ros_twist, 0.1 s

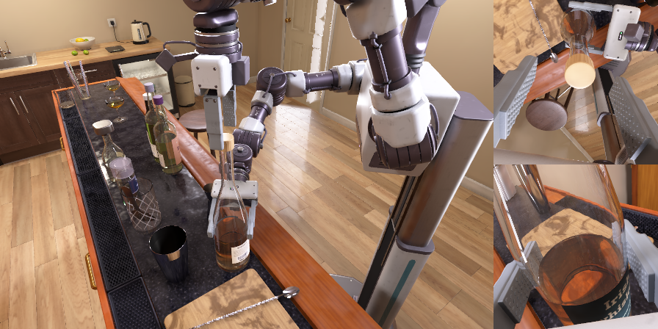R 426 399 150, -14 98 -17, 99 14 0, 77. L 428 385 395, 0 1 -100, 0 -100 -1, 73. Camera 288 809 647, 19 -79 -59, -98 -22 -2

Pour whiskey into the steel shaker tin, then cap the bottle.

right_twist: {linear: {x: -0.003, y: -0.001, z: 0.001}, angular: {x: 0.00, y: 0.00, z: 0.00}}
right_gripper: {position: 0.069}
left_twist: {linear: {x: -0.006, y: 0.200, z: 0.048}, angular: {x: 0.00, y: -0.06, z: 0.48}}
left_gripper: {position: 0.073}
